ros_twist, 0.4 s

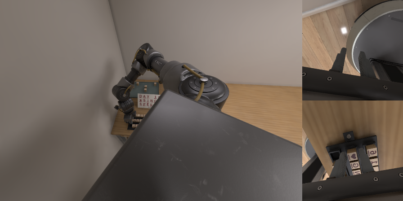R 395 -274 887, 0 0 -100, 47 -88 0, 30. L 73 254 480, 0 0 -100, 0 -100 0, 30. Base. Head -58 53. Camera 90 -63 1573, 32 -51 -79, -85 -53 0

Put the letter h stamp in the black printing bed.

right_twist: {linear: {x: -0.001, y: -0.010, z: 0.093}, angular: {x: 0.01, y: -0.02, z: -0.09}}
right_gripper: {position: 0.030}
left_twist: {linear: {x: 0.000, y: 0.000, z: 0.000}, angular: {x: 0.00, y: 0.00, z: 0.00}}
left_gripper: {position: 0.030}
cmd_vel: {linear: {x: 0.000, y: 0.000}, angular: {z: 0.000}}
head: {pan: 0.00, tilt: 0.00}
